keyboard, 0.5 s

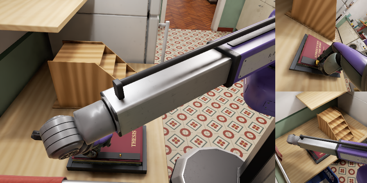R -109 508 352, 0 100 0, 34 0 94, 5, tips 11 38 120, 23 57 122, 6 58 121, -8 28 65, -17 31 57. Base. Camera 576, 3 62 79, 100 -4 0

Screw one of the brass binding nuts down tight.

> a1 r4 q5 z28 thumb -1 -27 7 index 2 16 2 middle 1 17 3 ring -1 2 9 little -2 2 12
